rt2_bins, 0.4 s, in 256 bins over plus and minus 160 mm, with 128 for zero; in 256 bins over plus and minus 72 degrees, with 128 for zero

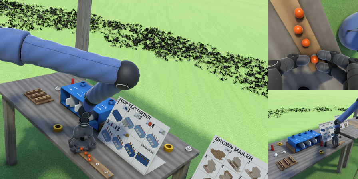R 450 -513 14, 0 1 -100, -55 83 0, 17, tips 0 -20 158, 15 19 160, -15 19 159. Base. Camera -798 -1081 1093, 88 22 -43, 31 -94 14

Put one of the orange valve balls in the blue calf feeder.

0 128 128 128 128 128 128 243 128 131 128 128 123 128 128 126 128 128 128 128
